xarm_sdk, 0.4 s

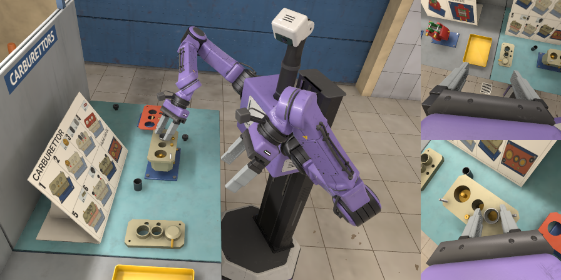R 480 -81 118, 52 23 -83, 40 -92 0, 40. L 447 396 372, 58 -8 -81, -31 -94 -12, 94. Base. Camera 737 890 929, -33 -70 -64, -93 36 8
right.set_servo_cartesian([479.9, -81.1, 117.8, -179.9, -34.4, 23.6])
right.set_gripper_position(364)
left.set_servo_cartesian([446.6, 395.5, 372.3, -171.5, -34.8, -22.7])
left.set_gripper_position(850)
base.move(0.0, 0.0, 0.0)

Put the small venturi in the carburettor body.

right.set_servo_cartesian([481.7, -91.3, 153.9, -180.3, -32.0, 26.9])
left.set_servo_cartesian([446.6, 395.4, 372.3, -171.5, -34.8, -22.7])
